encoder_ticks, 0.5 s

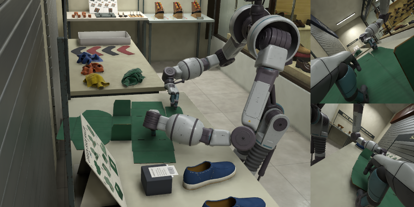R joints 12 54 -21 106 109 -65 -85, 430 -241 21, -1 38 -92, -2 92 38, 37, tips 23 19 140, 23 97 142, 9 54 93. L joints 28 23 -22 91 89 -74 -74, 576 37 26, 1 -48 -88, 0 88 -48, 34, tips 23 -21 139, 23 -96 141, 8 -54 93. Torso joints 544. Base. Camera 693 1938 945, -6 -92 -38, -100 5 3
2179,2665,1806,3249,3292,1303,1083,37,23,19,140,23,97,142,9,54,93,2368,2311,1798,3087,3064,1206,1204,34,23,-21,139,23,-96,141,8,-54,93,544,0,0,2048

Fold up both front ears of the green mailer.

2193,2664,1794,3283,3265,1317,1129,36,23,19,140,23,96,141,9,54,93,2365,2305,1802,3072,3077,1204,1186,41,23,-14,138,23,-96,141,8,-54,93,544,0,0,2048
